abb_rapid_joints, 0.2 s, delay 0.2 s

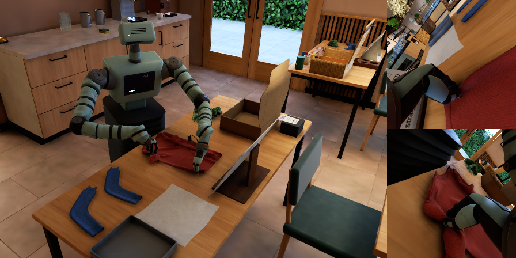R joints 62 47 -61 101 119 -78 -39, 426 -73 14, 0 0 -100, -43 90 0, 1, tips 12 30 105, 18 42 106, 2 44 105. L joints 72 24 -46 52 80 -60 2, 680 58 13, 0 0 -100, -71 70 0, 0, tips 13 -26 104, 18 -39 104, 4 -38 104. Torso joints 172. Base. Camera 1716 -600 968, -74 45 -50, 51 86 2
T_ROB_R: MoveAbsJ [62.2,47.2,-60.5,100.6,118.8,-77.9,-38.5], vmax, fine, tool0;
T_ROB_R: g_MoveTo 0.9;
T_ROB_R: Set_thumb [12.3,29.6,105.2];
T_ROB_R: Set_index [17.8,42.5,105.6];
T_ROB_R: Set_middle [2.0,43.7,104.8];
T_ROB_L: MoveAbsJ [71.5,23.8,-45.6,51.6,80.0,-60.4,2.2], vmax, fine, tool0;
T_ROB_L: g_MoveTo 0.0;
T_ROB_L: Set_thumb [13.2,-26.3,104.3];
T_ROB_L: Set_index [17.7,-38.6,104.3];
T_ROB_L: Set_middle [3.8,-37.9,104.4];
Set_torso [172.4];
Set_base [0.0,0.0,0.0];

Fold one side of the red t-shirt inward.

T_ROB_R: MoveAbsJ [66.4,47.9,-62.6,104.1,116.7,-79.5,-31.3], vmax, fine, tool0;
T_ROB_R: g_MoveTo 0.0;
T_ROB_R: Set_thumb [18.3,68.5,83.2];
T_ROB_R: Set_index [14.9,17.4,91.6];
T_ROB_R: Set_middle [4.4,32.0,98.2];
T_ROB_L: MoveAbsJ [70.6,25.4,-44.1,55.2,80.6,-59.4,2.7], vmax, fine, tool0;
T_ROB_L: Set_thumb [18.0,-63.1,85.3];
T_ROB_L: Set_index [13.9,-16.7,90.5];
T_ROB_L: Set_middle [4.7,-27.3,97.8];
Set_base [0.0,0.1,0.0];
